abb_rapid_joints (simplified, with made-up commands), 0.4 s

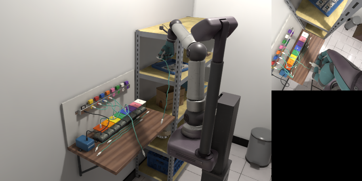R joints 35 7 -10 70 16 99 57, 408 -209 1382, 27 69 -68, 1 -70 -71, 1, tips 19 35 106, 20 56 107, 6 45 62, -10 43 55, -22 42 50. Torso joints 760. Base. Camera -328 1153 1854, 51 -76 -41, -83 -56 0
MoveAbsJ [35.3,7.2,-10.4,70.0,15.8,98.6,57.1], v10, fine, tool0;
g_MoveTo 0.5;
Set_thumb [18.6,35.2,105.6];
Set_index [19.8,56.3,107.0];
Set_middle [6.2,45.1,62.4];
Set_ring [-9.8,43.0,55.4];
Set_little [-22.0,41.8,50.4];
Set_torso [759.6];
Set_base [0.0,0.0,0.0];

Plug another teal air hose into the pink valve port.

MoveAbsJ [32.8,9.1,-8.9,67.4,15.5,98.3,61.2], v40, fine, tool0;
g_MoveTo 0.0;
Set_thumb [19.3,40.2,103.6];
Set_index [20.6,49.4,102.2];
Set_middle [6.2,44.3,63.0];
Set_ring [-10.0,42.5,55.9];
Set_little [-21.6,41.8,50.4];
Set_base [0.2,0.0,0.0];
